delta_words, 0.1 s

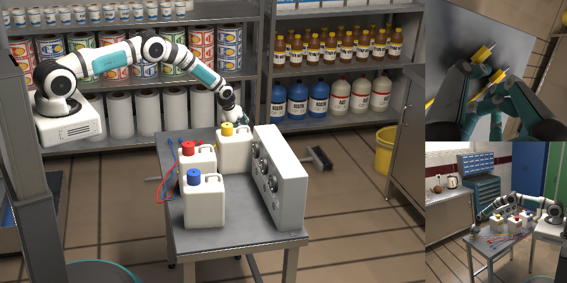R 103 1050 1953, 26 92 28, 88 -10 -47, 37, tips 0 -26 147, -15 4 116, 15 22 147, -15 21 147, 20 8 90. Base. Camera 1071, 0 49 87, 100 1 0

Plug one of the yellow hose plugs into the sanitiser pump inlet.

R down 1 away 1 tipaway 0 close 1i498502496m500499500r500500500l499499504 B500500500
